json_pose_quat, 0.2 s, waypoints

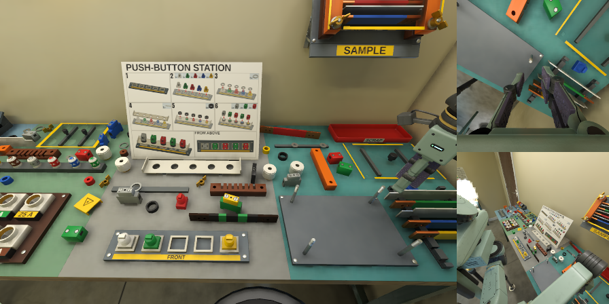R 646 -230 125, -1 1 -100, 82 -57 -2, 33. Base. Camera 232 31 484, 67 27 -69, 38 -93 0
{"arm": {"position": [0.646, -0.230, 0.125], "rotation": [0.008, -0.885, -0.465, 0.002], "gripper": 0.033}, "base": [0.000, 0.000, 0.000]}

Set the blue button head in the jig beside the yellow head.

{"arm": {"position": [0.700, -0.271, 0.124], "rotation": [0.003, -0.914, -0.406, -0.001]}}
